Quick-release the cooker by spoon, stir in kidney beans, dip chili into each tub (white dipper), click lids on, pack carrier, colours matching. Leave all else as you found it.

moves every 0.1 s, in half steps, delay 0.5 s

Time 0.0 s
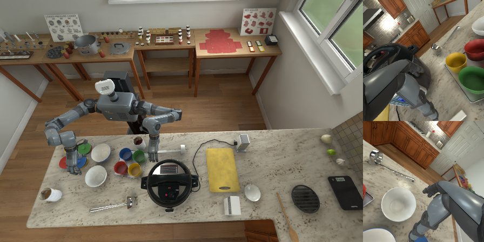C559 R334770333500600500493500400096t517487622i529606624m506607625r482607621e268760401 L451772353499600500508500600096t517513622i529394623m506393625r482393621e489782437

hold
R500498500 L500496500
R500490500e500490500 L500490500e500490500
R500480500e500480500 L500480500e500482500
R501470502e500470500 L501472502e500472500
R499464503e500464500 L499464503e500464500
R500456500e500458500 L498454501e500456500
R500448500e502452499 L500448500e499448498
R500446500e502450499 L500446500e500448500
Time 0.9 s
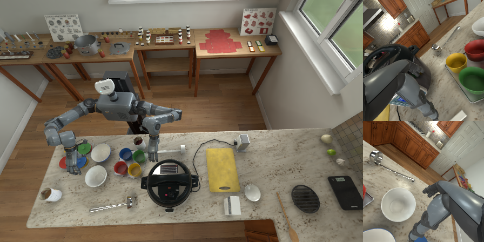C559 R334769333500600501493501400096t517487622i529606624m506607625r482607621e268759401 L451771353499600500508500600096t517513622i529394623m506393625r482393621e489781437

R498450501e500452500 L500450500e500452500
R500456500e500456500 L500456500e500456500
R500458500e500458500 L500458500e500458500
R500458500e500458500 L500458500e500458500
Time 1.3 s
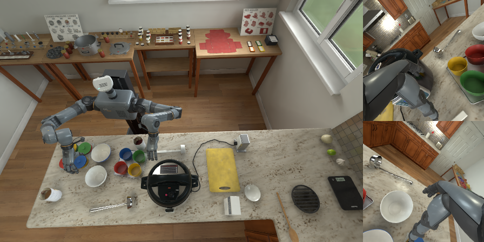C559 R334760333500600500493500400096t517487622i529606624m506607625r482607621e268751401 L451762353499600500508500600096t517513622i529394623m506393625r482393621e489774437

R500456500e500456500 L500456500e500456500
R500454500e500456500 L500454500e500456500
R498458501e500458500 L500458500e500458500
R498460501e498460501 L500462500e500462500
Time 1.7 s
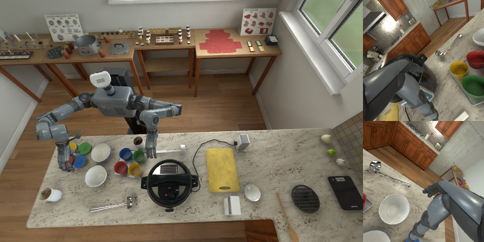C559 R334750333500600500493501400096t517487622i529606624m506607625r482607621e268741401 L451751353499600500508500600096t517513622i529394623m506393625r482393621e489763436

R500460500e500458500 L498460501e500460500
R500456500e500458500 L498456501e500456500
R501458502e500458500 L501458502e500458500
R501460502e500458500 L501460502e500460500
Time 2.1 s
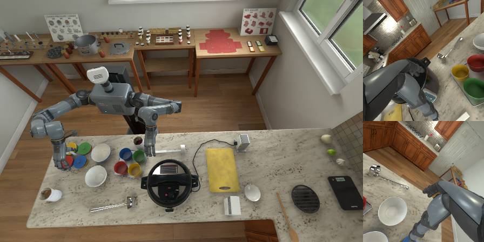C559 R334740333500600500493500400096t517487622i529606624m506607625r482607621e268731401 L451742353499600500508500600096t517513622i529394623m506393625r482393621e489753436

R500460500e500458500 L500460500e500460500
R500456500e500458500 L500456500e500456500
R500458500e500458500 L500456500e500458500
R500460500e500460500 L500458500e500460500
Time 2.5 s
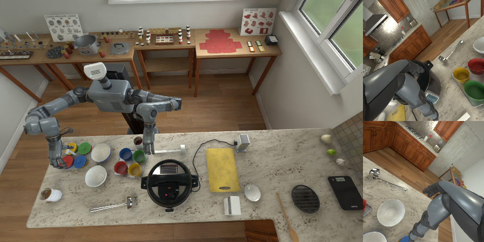C559 R333731333500600500493500400096t517487622i529606624m506607625r482607621e268722401 L451733353499600500508500600096t517513622i529394623m506393625r482393621e489744436

R498460501e500460500 L500462500e500462500
R500458500e500460500 L500460500e500460500
R500460500e500460500 L500460500e500460500
R500464500e498462501 L500462500e500462500
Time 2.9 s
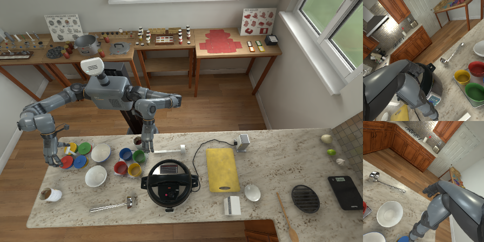C559 R334722333500600500493500400096t517487622i529606624m506607625r482607621e268713401 L451724353499600500508500600096t517513622i529394623m506393625r482393621e489735436

R500472500e496464501 L498470501e501470502
R500480500e496474501 L498480501e501478502
R498490501 L500490500
hold
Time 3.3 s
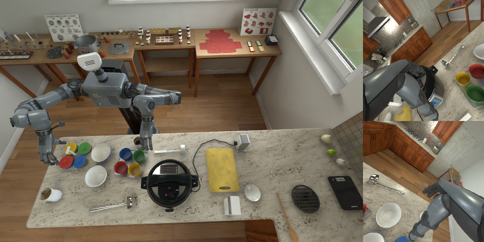C559 R334713333500600500493501400096t517487622i529606624m506607625r482607621e268705401 L451715353499600500508500600096t517513622i529394623m506393625r482393621e489727436

R500498500
hold
hold
L505498502501500497500
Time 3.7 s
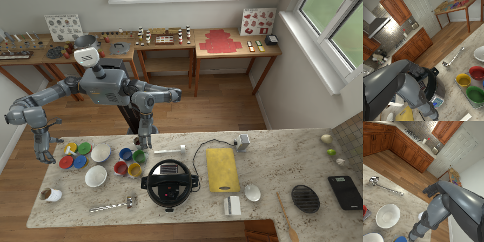C559 R333708333500600500493500400096t517487622i529606624m506607625r482607621e268697401 L451710353499600500508500600096t517513622i529394623m506393625r482393621e489720437

L529502502506498487500
L554508501512496474500
L567512502514496469500
L569512502514498469500
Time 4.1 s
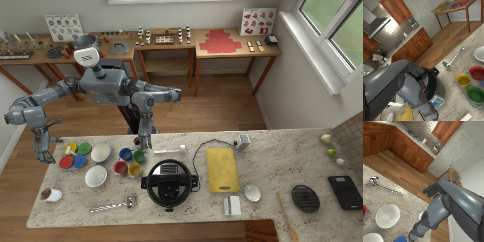C559 R333708333500600500493501400096t517487622i529606624m506607625r482607621e268697402 L451710353499600500508500600096t517513622i529394623m506393625r482393621e489720437

L571510501514498469500
L574510502513498467500
L574510502513500467500
L574508502513502467500
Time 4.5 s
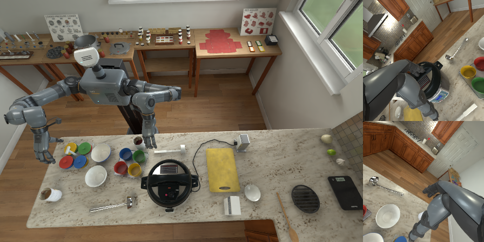C559 R333708333500600500493500400096t517487622i529606624m506607625r482607621e268697402 L459711353512599505506494600096t517513622i529394623m506393625r482393621e489717438

L574508502514504469500
L574506504514504469500
L574498510516504468500
L575488517518504470500
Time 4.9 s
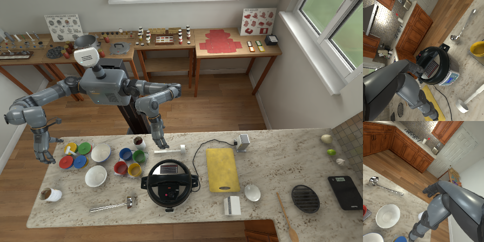C559 R333708333500600500493500400096t517487622i529606624m506607625r482607621e268697402 L476713354534593515502483599096t517513622i529394623m506393625r482393621e489712440

L572480522519506471500
L567474524518506474500
L541482517511504483500
L514494508504500494500
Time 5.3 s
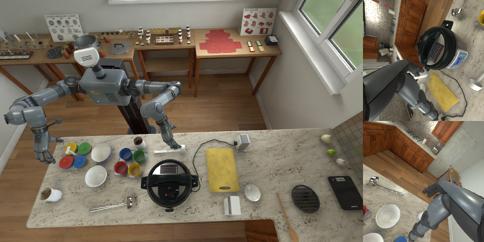C559 R333708333500600500493501400096t517487622i529606624m506607625r482607621e268697402 L493714355555580523499473596096t517513622i529394623m506393625r482393621e489710442

R500500500 L500500500
hold
hold
Lt517491502i501493497m500497500
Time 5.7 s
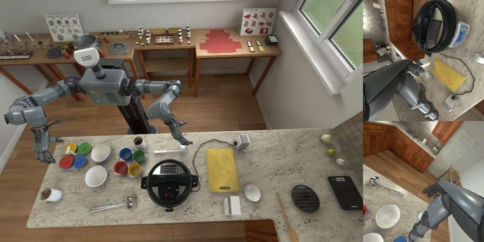C559 R333708333500600500493501400096t517487622i529606624m506607625r482607621e268697402 L508710359570564530496461592096t517513622i529394623m506393625r482393621e489709443

Lt548462497i502482491m500484497r499493497
Lt559432480i503471480m500469489r498480491
Lt537414460i503472478m500469486r497475487
Lt495420455i502484485m500473482r497474482
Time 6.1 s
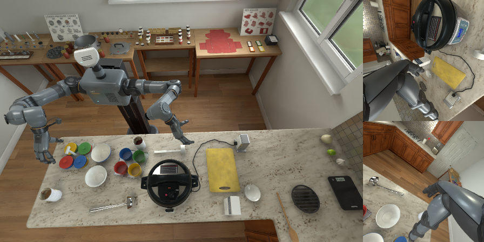C559 R333708333500600500493501400096t517487622i529606624m506607625r482607621e268697402 L509709360571563531496460592096t517513622i529394623m506393625r482393621e489708443

Lt477450471i501495494m500486489r498486489
Lt484482490i500498497m500494494r499492492
Lt493498502i500502502m500505504r500498498
Lt495507510i499512511m500553522r503525515
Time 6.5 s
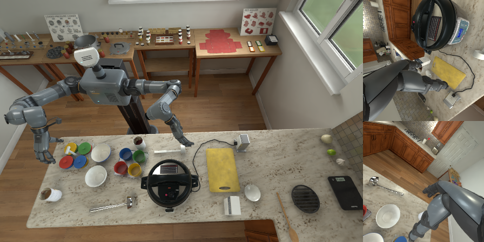C559 R334708333500600500493500400096t517487622i529606624m506607625r482607621e268697402 L509709360571563531496460592077t576463612i532370610m506369618r481379615e489708443

Lt488513515i498519516m500598500r507578514
Lt479518515i498521515m500595458r508599474
Lt479515509m500553444r505569445
Li499509505m500513464r501524448
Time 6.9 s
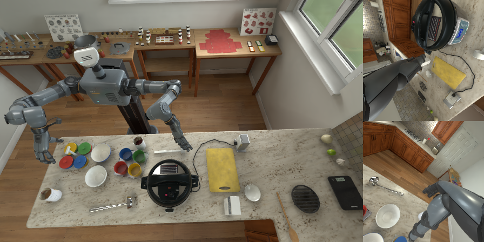C559 R333708333500600500493501400096t517487622i529606624m506607625r482607621e268697402 L509709360571563531496460592029t563400575i533360599m506350605r478359600e489708443

Lt494505502i499507503
Lt497502500m500500494
L498506501498500501500t498501501m500499495
L493544503484500504500e509562514
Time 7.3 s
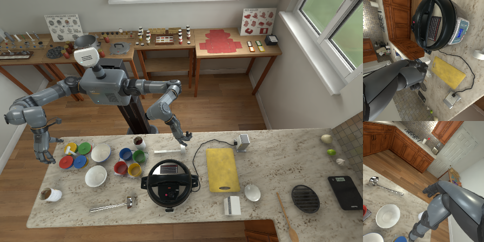C559 R334708333500600500493501400096t517487622i529606624m506607625r482607621e268697402 L509709360571563531496460592000t546416592i531381616m506457590r487454597e489708443

Re498500501 L488586507471500509500t499500500e511616528
L487608511464500513500t500500499e501638542
L485608512464498513500
L486608514464496513500
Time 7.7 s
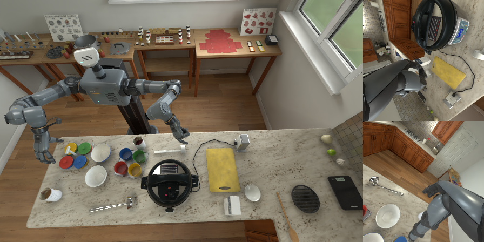C559 R334708333500600500493501400096t517487622i529606624m506607625r482607621e268697402 L509710360571563531496460592000t536423594i530389620m506461567r487463560e489708443

L484606515465496515500
L486606514465496515500
L489606515466494517500
L489608517468494516500
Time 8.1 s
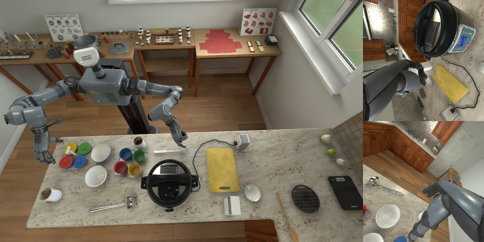C559 R334708333500600501493501400096t517487622i529606624m506607625r482607621e267697402 L506728360566574516498480598000t535423594i530390620m506460564r487463559e491729448

L487608516468494518500
L482608513467494519500
L476606511467494519500
L471606509469496520500
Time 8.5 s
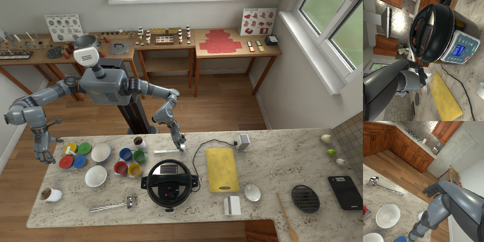C559 R333708333500600501493501400096t517487622i529606624m506607625r482607621e268697401 L503751363557582497495506600000t535423594i530390620m506460564r487463559e483753463

L465606505470496522500
L460606502469496525500
L455602500469498525500
L452602499471498524500e422516519
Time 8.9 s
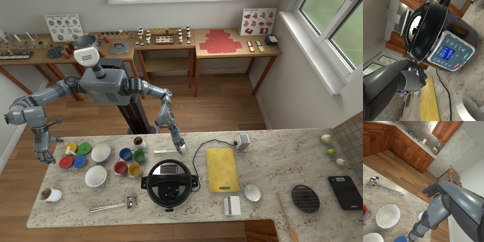C559 R334708333500600501493501400096t517487622i529606624m506607625r482607621e268697401 L499774366545587479488530595000t535423594i530390620m506460564r487463559e466771478

L457596499472498521500e437510513
L472560500482500513500
L489520500493500505500
hold
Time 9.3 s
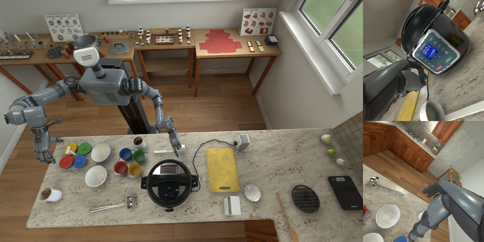C559 R334708333500600501493501400096t517487622i529606624m506607625r482607621e268697401 L491796366531586460478547585000t535423594i530390620m506460564r487463559e443781487

hold
hold
hold
hold
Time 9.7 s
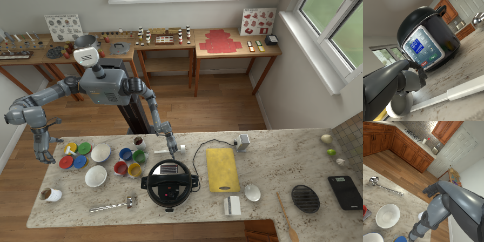C559 R333708333500600500493501400096t517487622i529606624m506607625r482607621e268697401 L483811365521582446470558576000t535423594i530390620m506460564r487463559e429784489

L502498499
hold
hold
hold
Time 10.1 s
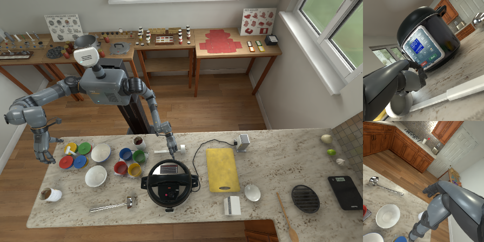C559 R334708333500600500493500400096t517487622i529606624m506607625r482607621e268697401 L483812365521582447470557576000t535423594i530390620m506460564r487463559e429784489

L504496488
L505494474
L507492467
L506492470
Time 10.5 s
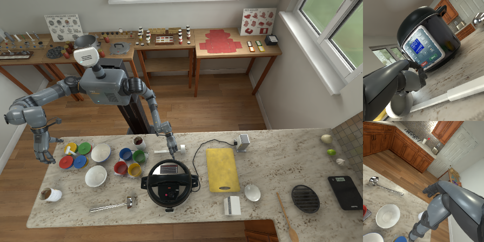C559 R333708333500600500493501400096t517487622i529606624m506607625r482607621e268697401 L484811365521582447470557576000t535423594i530390620m506460564r487463559e429784489

L503494480
hold
hold
hold
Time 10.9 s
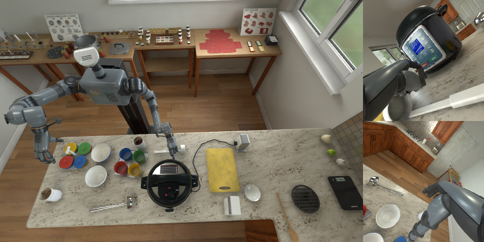C559 R333708333500600500493500400096t517487622i529606624m506607625r482607621e268697401 L484810362521582447471557576000t535423594i530390620m506460564r487463559e430785487

hold
hold
L500502500
hold
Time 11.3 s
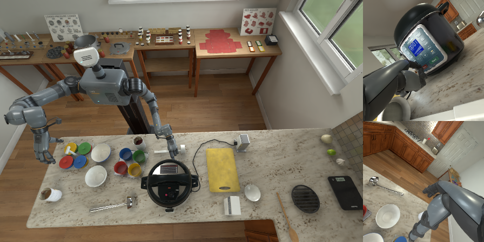C559 R333708333500600500493501400096t517487622i529606624m506607625r482607621e268697401 L485810358521582447470557576000t535423594i530390620m506460564r487463559e432787483

hold
L498500501
hold
hold
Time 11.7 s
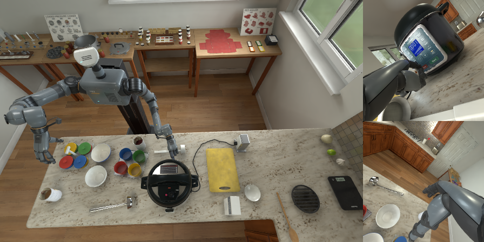C559 R334708333500600500493501400096t517487622i529606624m506607625r482607621e268697401 L485810358521582447470557576000t535423594i530390620m506460564r487463559e432787483

L501500497
L500500496
L502500493
L499500492
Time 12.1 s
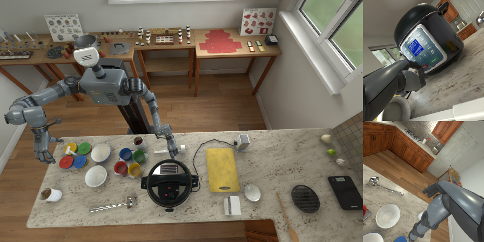C559 R333708333500600500493500400096t517487622i529606624m506607625r482607621e268697401 L485810358521582447470557576000t535423594i530390620m506460564r487463559e432787483

L499498492
L500500494
L502500493
L501500491
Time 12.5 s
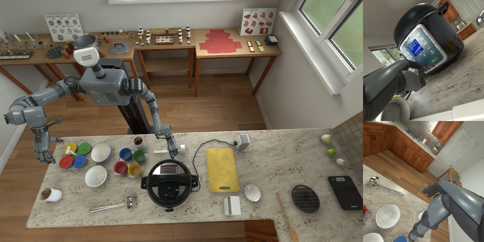C559 R334708333500600500493500400096t517487622i529606624m506607625r482607621e268697401 L485810358521582447470557576000t535423594i530390620m506460564r487463559e432787482

L500500489i500499500
L500502489
L501502497500500500500
L499504498i501495499
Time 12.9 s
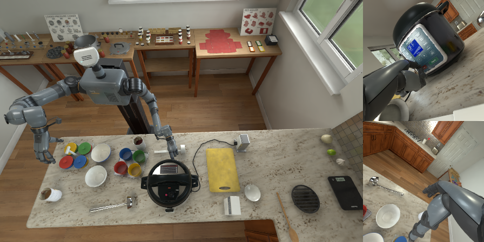C559 R333708333500600500493500400096t517487622i529606624m506607625r482607621e268697401 L485810357521582447470558576000t535423594i529391621m506460564r487463559e432787481

L499502498503500501500i501494498
L499502496
hold
Li501494498
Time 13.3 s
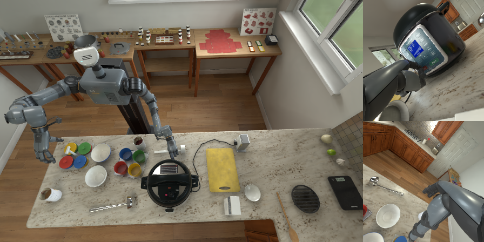C559 R334707334500600500493500400096t517487622i529606624m506607625r482607621e268697401 L485809356522581446470558576000t535423594i529394622m506460564r487463559e432788480

Li501493497
L499502503
L499502513
L497500520i501494497
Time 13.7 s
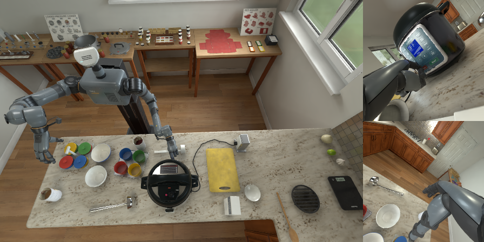C559 R334707333500600500493500400096t517487622i529606624m506607625r482607621e268697401 L485810356521581446470558576000t535423594i529393622m506460564r487463559e432788481

L497498520i500499500
R501498502 L500498517i500503501
Li500504502
R502500499 L503502503
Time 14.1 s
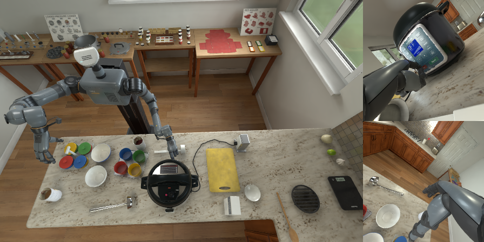C559 R334708333500600500493500400096t517487622i529606624m506607625r482607621e268697401 L485810357521582446470558576000t535423594i530390620m506460564r487463559e432787481

hold
Li500501500
hold
L498498501
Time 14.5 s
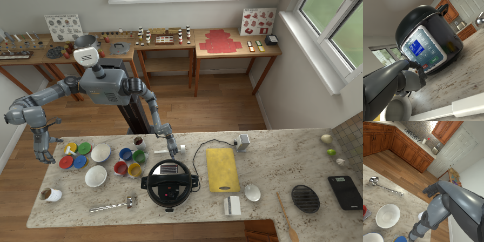C559 R333707333500600500493500400096t517487622i529606624m506607625r482607621e268697401 L484810361521582446470558576000t535423594i530388620m506460564r487463559e431786485

hold
hold
L499496503
R498500501 L495480515
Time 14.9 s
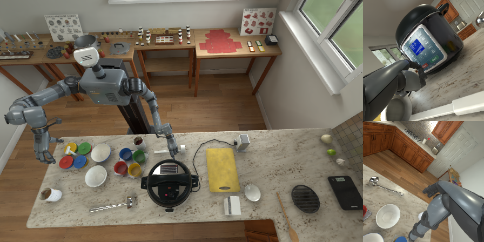C559 R334708333500600501493501400096t517487622i529606624m506607625r482607621e268697401 L485810361521582447470557576000t535423594i530390621m506460564r487463559e431786485

L491462527501500502500
L485450527500496506500
L479448519502492510500e506488521
L472446504503488518500e517490511
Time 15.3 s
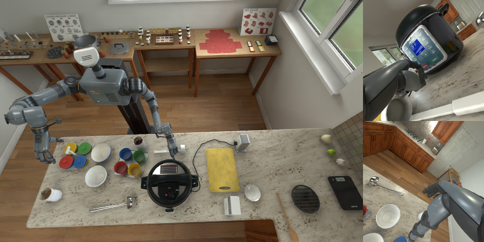C559 R334708333500600500493501400096t517487622i529606624m506607625r482607621e268697401 L485810361521582447470557576000t535423594i530390620m506460564r487463559e431786485

L465444492505484526500e524498495
L461444487505482530500e530502482
L460442485505482530500e537504473
L459442483504482528500e527512458
